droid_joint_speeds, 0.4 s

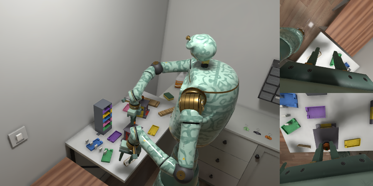R joints 80 -4 -103 81 107 -91 115, 372 90 169, 0 1 -100, -1 -100 -1, 21. L joints -15 37 0 129 63 -115 -13, 305 357 121, 24 11 -97, 92 29 26, 45. Torso joints 498. Base. Camera -2 1086 1082, 27 -79 -54, -93 -37 7

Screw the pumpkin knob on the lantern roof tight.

[0.12, -0.02, -0.13, 0.02, 0.05, 0.17, 1.48, 0.90, 0.00, 0.00, 0.00, 0.00, 0.00, 0.00, 0.00, 0.59, 0.000, 0.000, 0.000, 0.000]
